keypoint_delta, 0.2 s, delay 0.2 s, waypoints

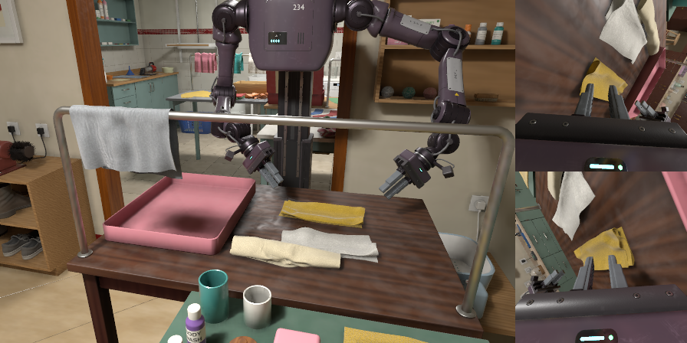R 57 414 1016, 58 67 -46, -45 74 50, 22. L 373 412 933, -73 67 -14, -63 -74 -24, 22. Base. Camera 510, 0 35 94, 100 0 0

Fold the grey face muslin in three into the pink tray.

R479487496501496498497498492 L482488497496495499497497491
